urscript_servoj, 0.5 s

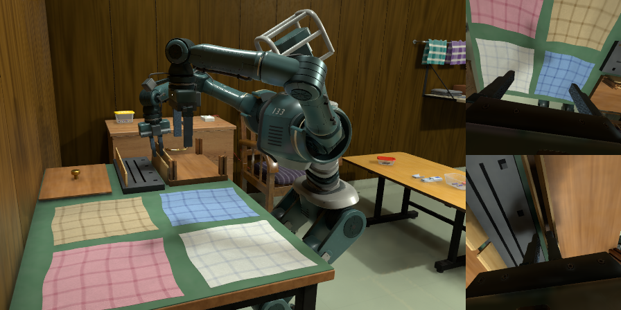R joints 119 40 -119 92 -64 85 -48, 477 -220 83, -10 -1 -99, -99 -3 10, 15. L joints 137 38 -120 80 -56 98 -145, 483 251 246, 0 0 -100, 0 -100 0, 110. Torso joints 247. Base. Camera 684 1186 458, -33 -91 -26, -94 33 2
servoj([2.0735, 0.6920, -2.0811, 1.6023, -1.1234, 1.4782, -0.8350]) # right
rq_move(220) # right
servoj([2.3889, 0.6649, -2.0980, 1.4023, -0.9710, 1.7119, -2.5298]) # left
rq_move(0) # left
set_torso([0.247])
set_base([0.000, 0.000, 0.0000])

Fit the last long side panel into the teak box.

servoj([2.0615, 0.6960, -2.0851, 1.6127, -1.1339, 1.4640, -0.8293]) # right
set_base([0.000, 0.000, 0.0002])
